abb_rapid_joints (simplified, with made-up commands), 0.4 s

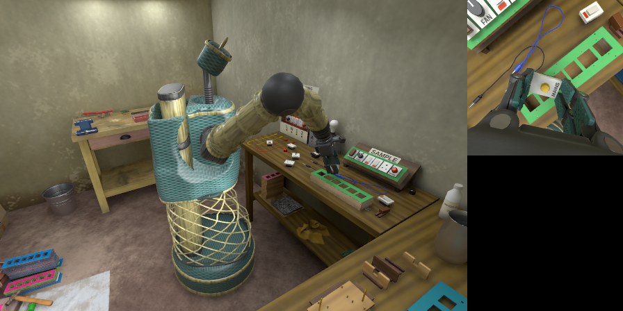R joints 153 47 28 133 -90 -51 103, 621 -254 853, 40 -1 -92, -48 -85 -20, 51. Torso joints 426. Base. Camera 87 -1261 1444, 5 89 -44, 100 -8 -4
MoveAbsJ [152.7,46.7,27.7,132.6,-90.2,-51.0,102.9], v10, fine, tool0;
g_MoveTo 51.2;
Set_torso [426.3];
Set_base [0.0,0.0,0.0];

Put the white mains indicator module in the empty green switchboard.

MoveAbsJ [151.7,50.6,24.2,118.8,-74.6,-59.5,99.8], v300, fine, tool0;
g_MoveTo 37.6;
Set_torso [424.9];
Set_base [-0.2,0.0,0.0];
